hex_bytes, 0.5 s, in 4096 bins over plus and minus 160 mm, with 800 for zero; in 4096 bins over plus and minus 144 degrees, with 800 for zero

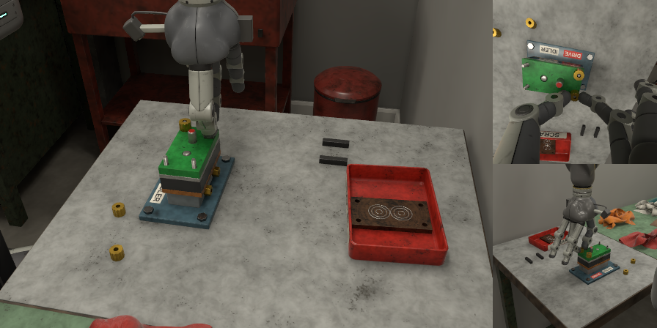R -63 407 653, 0 100 0, 9 0 100, 11, tips 0 -19 175, 30 105 171, 0 16 177, -30 103 173. Base. Camera 512, -2 60 80, 100 3 0

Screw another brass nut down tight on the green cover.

8077FF7D9800800734E2180076082D80082C7E88008C48418008497D4800800800
